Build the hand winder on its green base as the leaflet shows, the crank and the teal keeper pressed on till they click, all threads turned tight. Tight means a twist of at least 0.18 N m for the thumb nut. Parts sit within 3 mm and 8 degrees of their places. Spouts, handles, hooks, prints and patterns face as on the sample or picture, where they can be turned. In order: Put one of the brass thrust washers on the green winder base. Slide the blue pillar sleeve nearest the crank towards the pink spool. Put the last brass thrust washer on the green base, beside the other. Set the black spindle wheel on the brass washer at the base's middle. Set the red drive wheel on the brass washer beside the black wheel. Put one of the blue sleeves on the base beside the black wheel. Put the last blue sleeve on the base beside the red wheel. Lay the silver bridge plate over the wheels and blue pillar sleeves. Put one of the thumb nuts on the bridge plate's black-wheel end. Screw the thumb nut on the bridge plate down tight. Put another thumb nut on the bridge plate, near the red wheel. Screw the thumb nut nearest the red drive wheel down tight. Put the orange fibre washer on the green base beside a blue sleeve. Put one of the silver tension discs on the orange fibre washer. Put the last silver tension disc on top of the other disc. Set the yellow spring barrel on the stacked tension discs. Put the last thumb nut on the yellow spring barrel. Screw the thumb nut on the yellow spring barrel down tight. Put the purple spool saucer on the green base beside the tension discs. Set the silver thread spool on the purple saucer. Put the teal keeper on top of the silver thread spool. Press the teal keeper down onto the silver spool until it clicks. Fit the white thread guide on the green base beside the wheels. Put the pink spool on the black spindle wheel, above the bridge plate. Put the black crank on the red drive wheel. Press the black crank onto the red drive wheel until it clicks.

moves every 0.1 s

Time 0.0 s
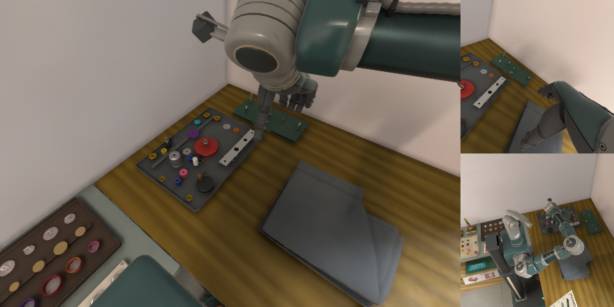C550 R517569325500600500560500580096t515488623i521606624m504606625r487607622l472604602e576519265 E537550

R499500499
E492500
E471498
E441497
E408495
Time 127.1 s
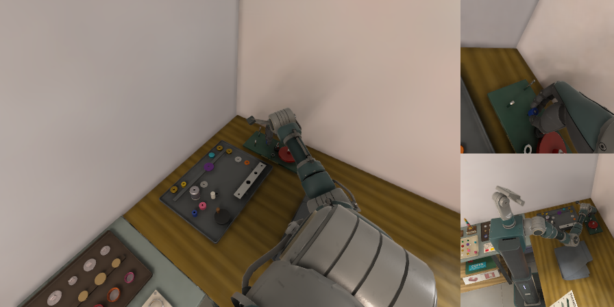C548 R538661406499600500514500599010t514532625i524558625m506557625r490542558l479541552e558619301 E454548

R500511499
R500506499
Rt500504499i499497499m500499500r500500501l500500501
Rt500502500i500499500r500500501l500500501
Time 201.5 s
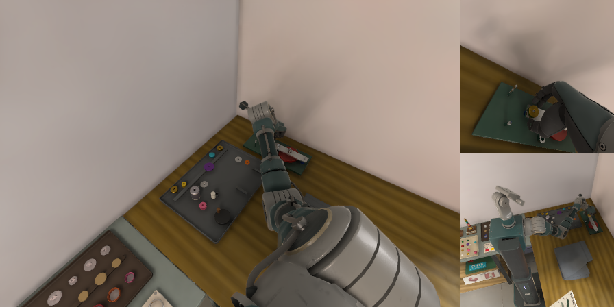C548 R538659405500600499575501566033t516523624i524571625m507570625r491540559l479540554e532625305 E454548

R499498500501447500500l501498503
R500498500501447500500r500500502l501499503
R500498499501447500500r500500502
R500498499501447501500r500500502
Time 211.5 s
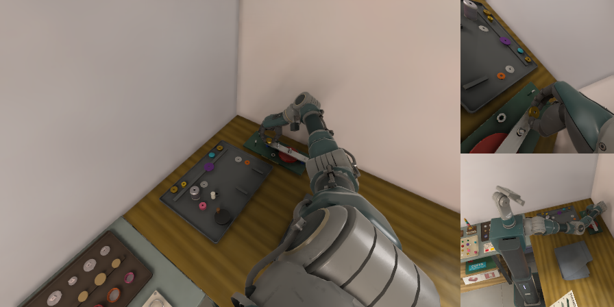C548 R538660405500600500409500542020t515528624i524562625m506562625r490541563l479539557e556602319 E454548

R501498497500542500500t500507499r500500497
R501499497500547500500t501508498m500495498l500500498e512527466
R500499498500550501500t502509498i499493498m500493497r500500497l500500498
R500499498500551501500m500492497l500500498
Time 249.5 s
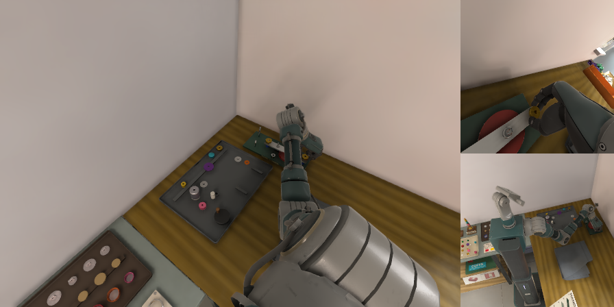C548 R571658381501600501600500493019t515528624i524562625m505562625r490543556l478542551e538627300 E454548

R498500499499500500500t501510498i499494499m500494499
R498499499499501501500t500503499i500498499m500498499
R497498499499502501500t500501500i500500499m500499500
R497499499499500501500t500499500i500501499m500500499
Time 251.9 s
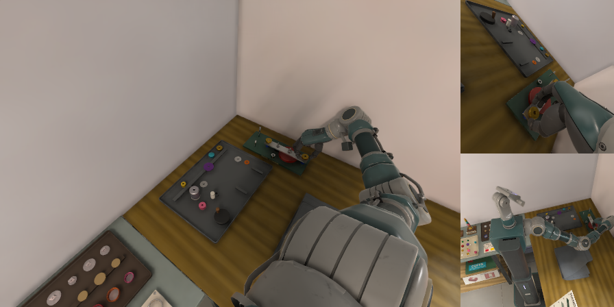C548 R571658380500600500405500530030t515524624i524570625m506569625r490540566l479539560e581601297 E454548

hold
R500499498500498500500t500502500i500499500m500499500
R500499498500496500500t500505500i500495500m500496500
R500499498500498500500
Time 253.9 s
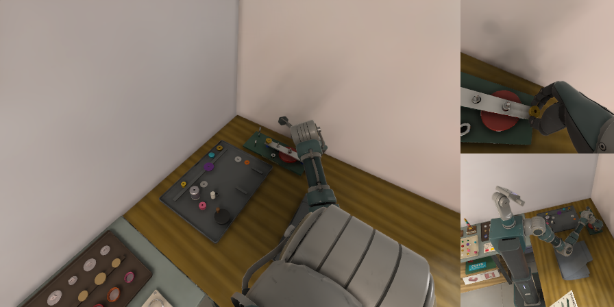C548 R571659381499600501586500551020t514529624i524563625m507564625r490540558l479539553e554629286 E454548

R499499500499558500500
R498498499499544500500t501506499i499497499m500497499r500500501l500500501
R498498499499523500500t501500500i500501500m501500500l500499501
R498498499t501498500i500501500m501500500
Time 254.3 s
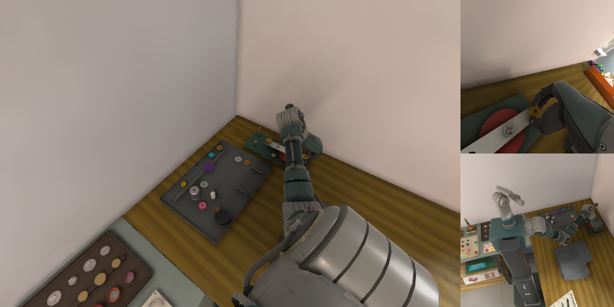C548 R571658381501600501600500494020t514529624i524564625m506565625r490540557l479540552e540626300 E454548

R498499499499500501500t501498500i500501500m500501500
R499499499499484500500t500497500i500502500m500501500e514502490
R499499499499462500500t500496500i500503500m500502499
R499499498500448499500t500495500i500506500m500504499r500500502l501500502
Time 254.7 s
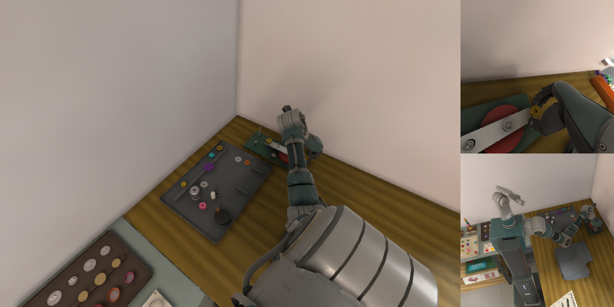C548 R570658381500600500600500507026t515527624i524567626m506568626r490540558l478539553e546628295 E454548

R499499498501444500500i500504500m500504499e543503459
R500500498500443500500i499503500r500501504l500500504
R501499499500443500500m500501500r500500504
R500499499501443500500m500499500r500500504l500499503
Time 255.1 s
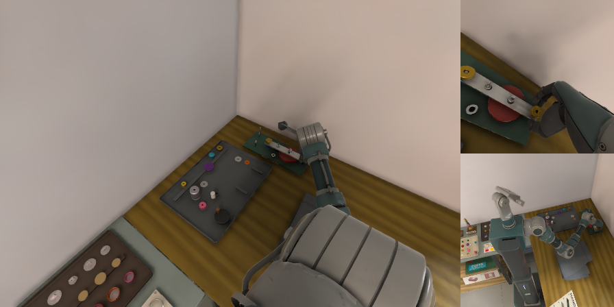C548 R570659381500600499556501583034t515522624i524571626m506572625r490541562l478539556e563627280 E454548

R500498499501443500500r500500502l500500502
R501499498501444500500r500500502l501500502
R501499499501447500500r500500502
R501499500501449500500t501501500i500499500
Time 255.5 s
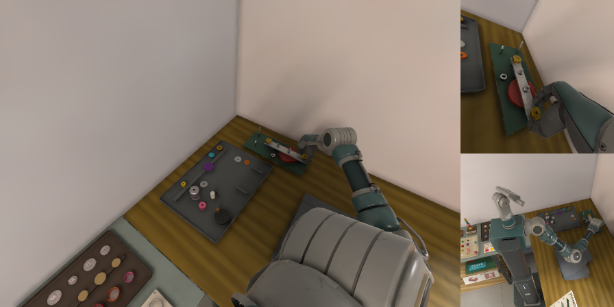C548 R570659381501600499488501599034t515522624i523572626m506571625r490540565l479539559e581614276 E454548

R501499500500449500500t501506499i500497499m500498500r499500500
R501499500500448500500t500504500i500495500m500496500r500500501l500500501
R501499500500446500500t500503500i500498500m500499500r500500501
R501498499500450500500t500505499i500497499m500498499r500500498l500500498
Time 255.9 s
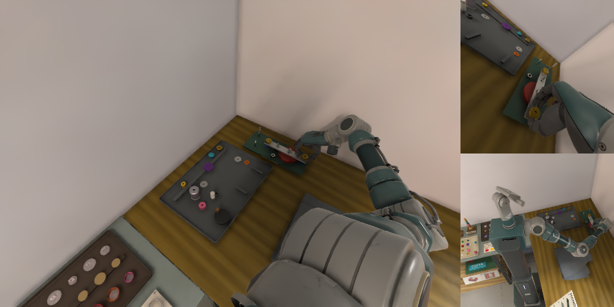C548 R571659381501600500418501557028t515525624i523568625m506568625r490540566l479539560e584604289 E454548

R501497499500469501500t501510498i500496499m500497499r500500497l501500497
R500498498500487501500t501511497m500496499
Rt500511497i500496499m500496499r500500497l501501497
Rt500511497i499496499m500496499r500500497
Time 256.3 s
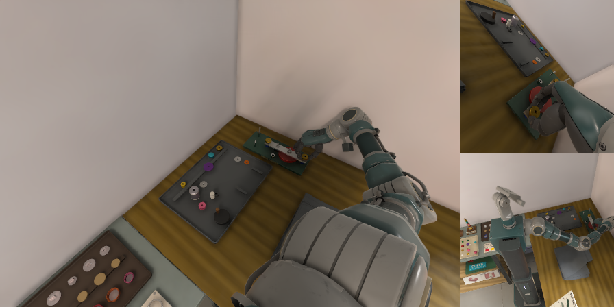C548 R571659380500600500405500531021t516529623i524565624m506566624r490540563l479539557e582600297 E454548

R499499499t500510498l500500498
Rr500500497l500500498
R499499499500507499500l500500498
R498499499500528500500t501511497i500496499m500496499r500501497l500501498
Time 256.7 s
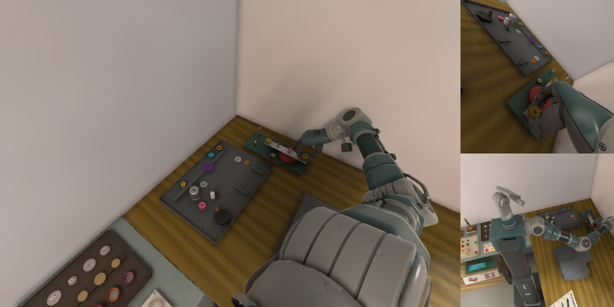C548 R571659380501600500407501538020t516529624i523564624m506565624r490540559l479540553e583600296 E454548

R498499499500546500500l500501498
R499499499500554501500t501512497r500501498e501525458
R499499500500554501500r500501498l500501499e489531466
R499499500500553501500t502511497m499495499l500501499e482532474
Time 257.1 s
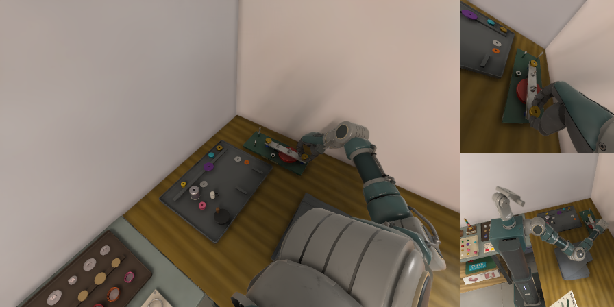C548 R571659380500600499458501591020t515530624i524564624m507565624r490541557l478541552e583610280 E454548

R499499500501553500500t503511497i499495499r499501499
R499499500501555500500e470529493
R499500500500557500500
R499500501500559500500
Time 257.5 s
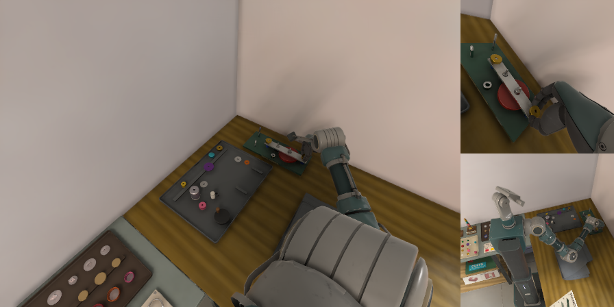C548 R571659381500600499524501597020t516530624i524564625m506565625r490542556l478542551e571623276 E454548

R500500500500559500500
R500499500500559500500
R499500500500559500500
R499500500500559500500
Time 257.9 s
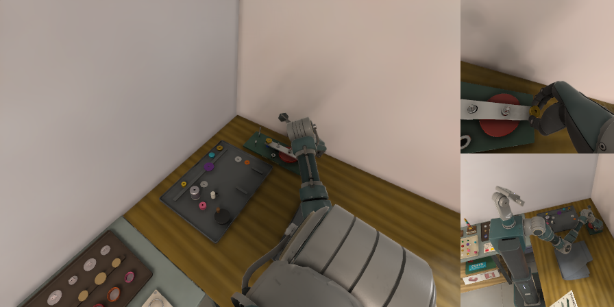C548 R571659381499600500592501538019t516530624i524564625m506565625r490542556l478542551e551630288 E454548

R499499499499557500500t501510498r500501500e461488548
R499499499499541500500t501504499i500498499m500498499
R499499499500520499500t500499500i500501500m500500499r500499500
Rt501499500m500501500r500499500
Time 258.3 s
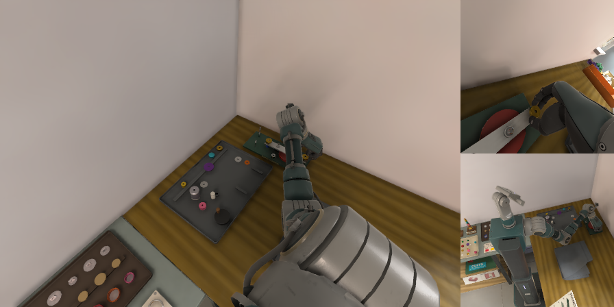C548 R571659381500600500600500493021t515529624i524565625m506566625r490542556l478542551e540626301 E454548

R498499499500498500500t501498500i500502500m500501500
R499499499500480500500t501498500i500502500m500502500
R499499499500459499500t500496500i500504500m500503500
R500499498500447499500m500503500
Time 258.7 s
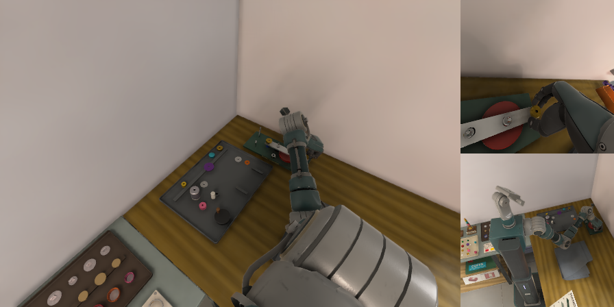C548 R570659381500600500595500530028t516526624i524568625m505569625r490541556l478542551e545629294 E454548

R500498498500444499500i500501500e544502460
R500498498501443500500t500498500i500501500m500501500r500500502l500499501
R500499498501443500500t500498500r500499504l500499504
R500499499501443500500m501500500l500499503
